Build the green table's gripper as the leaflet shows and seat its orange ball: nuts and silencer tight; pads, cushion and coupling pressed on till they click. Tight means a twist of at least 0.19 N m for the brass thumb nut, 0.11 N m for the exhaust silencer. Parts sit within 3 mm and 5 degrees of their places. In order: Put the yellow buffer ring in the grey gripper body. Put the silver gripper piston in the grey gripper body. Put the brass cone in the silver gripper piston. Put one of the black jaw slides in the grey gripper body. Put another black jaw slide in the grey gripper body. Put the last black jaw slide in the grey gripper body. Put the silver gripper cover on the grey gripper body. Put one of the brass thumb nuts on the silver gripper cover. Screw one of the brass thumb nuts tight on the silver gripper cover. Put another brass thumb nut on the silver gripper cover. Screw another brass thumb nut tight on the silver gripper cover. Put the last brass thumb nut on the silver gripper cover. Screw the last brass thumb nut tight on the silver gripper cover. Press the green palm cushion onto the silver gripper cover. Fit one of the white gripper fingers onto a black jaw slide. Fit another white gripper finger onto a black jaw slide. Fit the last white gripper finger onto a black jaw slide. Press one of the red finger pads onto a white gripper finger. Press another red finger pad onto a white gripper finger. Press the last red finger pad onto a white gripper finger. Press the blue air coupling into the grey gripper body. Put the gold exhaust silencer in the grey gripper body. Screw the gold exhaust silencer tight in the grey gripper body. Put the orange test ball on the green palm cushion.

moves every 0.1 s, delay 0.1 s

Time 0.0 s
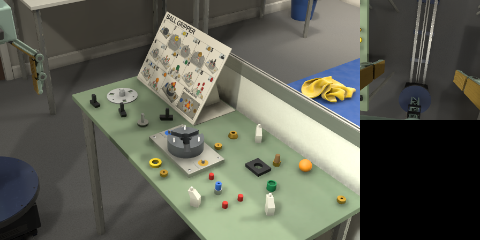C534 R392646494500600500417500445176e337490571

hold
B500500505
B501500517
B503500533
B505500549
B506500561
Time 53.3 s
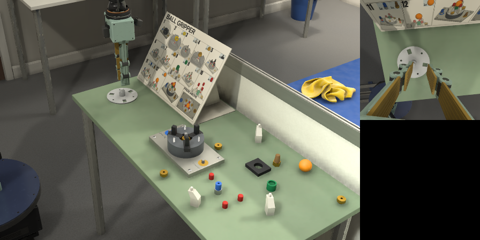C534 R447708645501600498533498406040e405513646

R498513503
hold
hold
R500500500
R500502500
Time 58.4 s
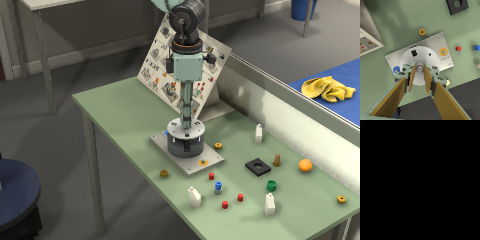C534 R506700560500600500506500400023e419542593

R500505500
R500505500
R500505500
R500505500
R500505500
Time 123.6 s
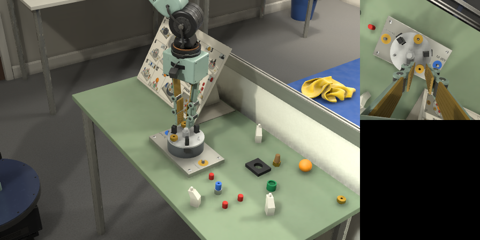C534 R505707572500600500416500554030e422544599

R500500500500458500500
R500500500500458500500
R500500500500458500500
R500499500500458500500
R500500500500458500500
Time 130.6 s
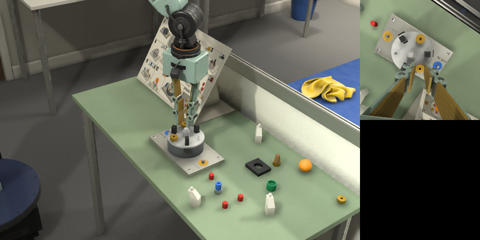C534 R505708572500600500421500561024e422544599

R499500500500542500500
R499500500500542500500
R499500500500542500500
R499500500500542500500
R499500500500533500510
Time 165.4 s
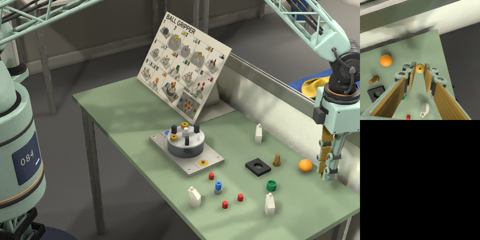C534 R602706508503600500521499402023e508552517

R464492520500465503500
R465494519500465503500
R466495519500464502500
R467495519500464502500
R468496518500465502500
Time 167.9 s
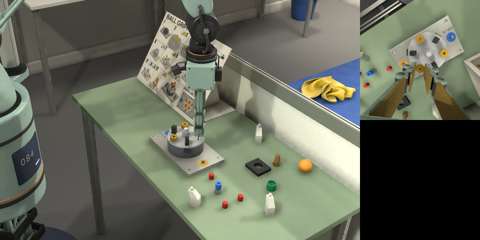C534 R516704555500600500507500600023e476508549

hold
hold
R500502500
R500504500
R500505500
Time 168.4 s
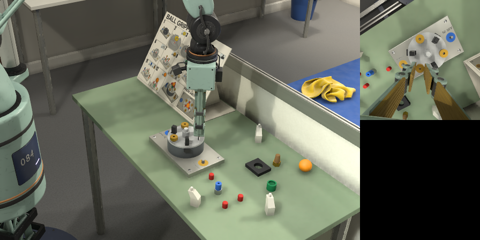C534 R517704555500600500507500600023e476508549

R500505500
R500504500
R500505500
R500505500
R500504500
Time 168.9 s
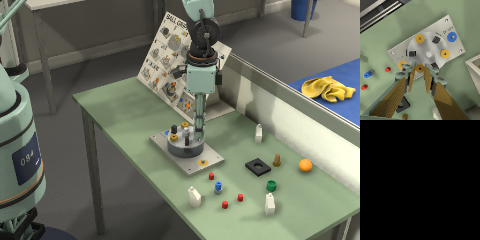C534 R517707555500600500507500600023e478510549

R500500500
hold
hold
hold
hold
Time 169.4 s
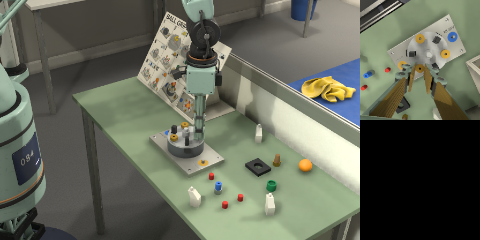C534 R517707555500600500507500600023e478511549

hold
R500500501500503500500
R500500501500517500500
R500500501500533500500
R500500500500541500500
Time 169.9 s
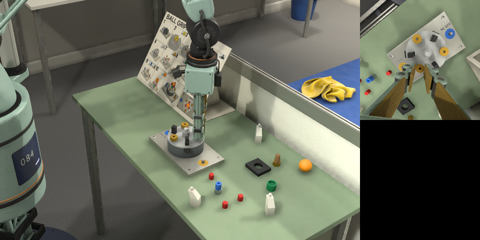C534 R517707555500600500524500597023e478511549

R500500500500542500500
R500500500501542500500
R500500501500543500500
R500500501500542500500
R500500501500542500500
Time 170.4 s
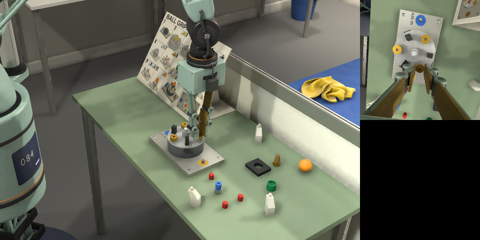C534 R517707555500600499585500552023e478511549

R500500501502542500500
R500500501501542500500
R500500500499542500500
R500500501499542500500
R500500501501542500500
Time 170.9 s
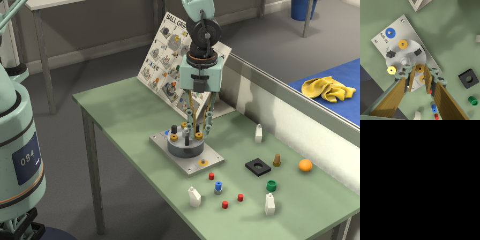C534 R516707555500600499597500477023e478511550

R500500501502542499500
R500500501500542500500
R500500501499542500500
R500500501500541500500
R500500501501542499500
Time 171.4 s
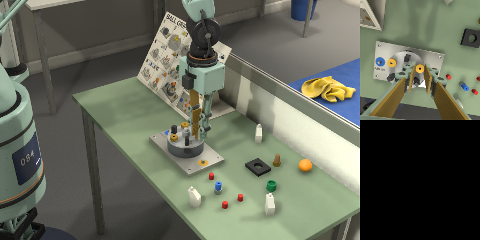C534 R516707555500600499554499416023e478511550

R500500501501542500500
R500500500500542501500
R500500500501542500500
R500500501500541500500
R500500501501541500500
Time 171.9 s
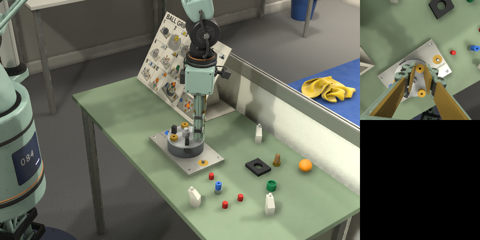C534 R516707555501600500479500402023e478511549

R500500501501542501500
R500500500501542500500
R500500500500542500500
R500500500500542500500
R500500501500542500500
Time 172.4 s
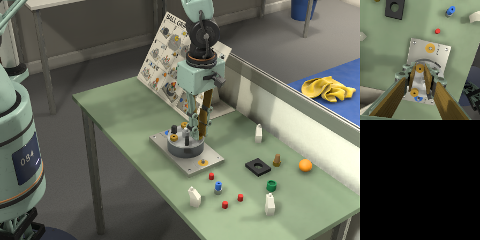C534 R516707555500600500416500445023e478511549

R500500501500542500500
R500500501500542500500
R500500500502542500500
R500500500502542500500
R500500500499542500500
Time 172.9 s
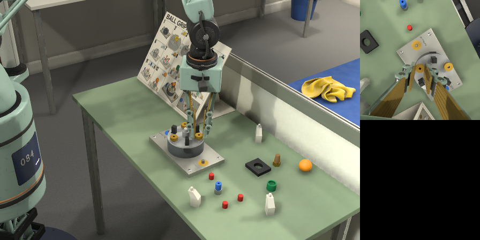C534 R516707555500600502402500520023e479511549

R500500500497541501500
R500500501500541500500
R500500501503542499500
R500500500501543499500
R500500500499533500510
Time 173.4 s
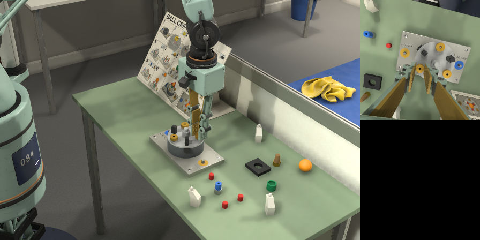C534 R516707555501600501444499583023e479511549

R500500500499516501506
hold
hold
hold
hold
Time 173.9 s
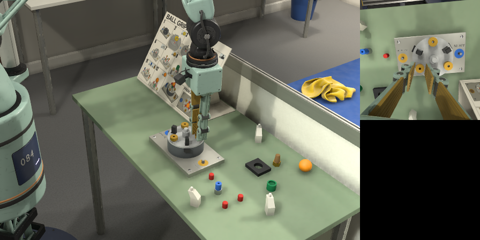C534 R516707555500600500464500593030e479511550

R500500500500491500500
R500500500500474500500
R500500500500462500500
R500500500500458500500
R500500500500457500500
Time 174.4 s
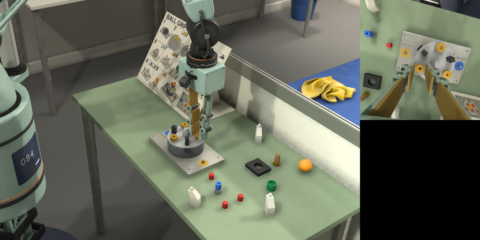C534 R516707555500600500431500572029e479511550

R500500500500457500500
R500500500500458500500
R500500500500458500500
R500500500500458500500
R500500500500458500500
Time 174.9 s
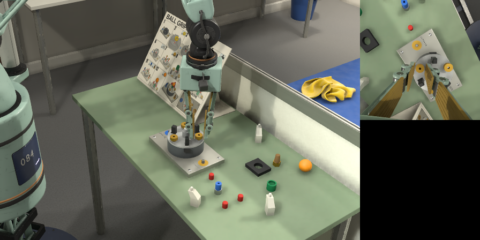C534 R516707555500600500400500502029e479511550

R500500500500458500500
R500500500500458500500
R500500500500458500500
R500500500500458500500
R500500500500458500500
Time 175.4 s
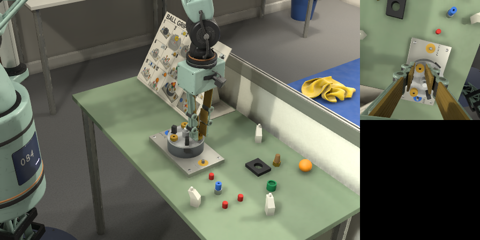C534 R516707555500600500427500431029e479511549

R500500500500458500500
R500500500500458500500
R500500500500458500500
R500500500500458500500
R500500500500458500500
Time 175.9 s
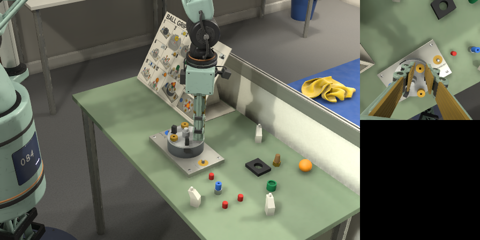C534 R516707555500600500497500400029e479511549

R500500500500458500500
R500500500499458500500
R500500500499458500500
R500500501500458500500
R500500500500458500500
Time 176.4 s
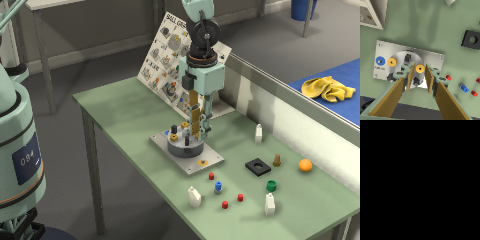C534 R516707555500600500568500427029e479511550

R500500500500458500500
R500500500500458500500
R500500500500458500500
R500500500500458500500
R500500500500458500500
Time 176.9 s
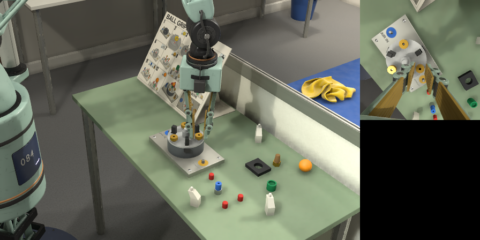C534 R516707555500600500600500495029e479511550

R500500500500458500500
R500500500500458500500
R500500500500458500500
R500500500500458500500
R500500500500458500500
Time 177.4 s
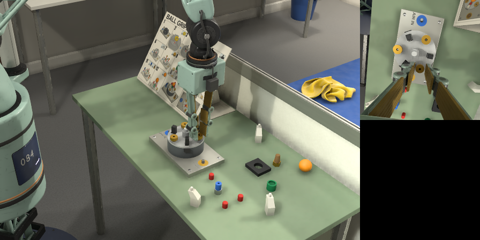C534 R516707555500600500574500567029e479511550

R500500500500458500500
R500500500500458500500
R500500500500461500500
R500500500500476500500
R500499500500491500500
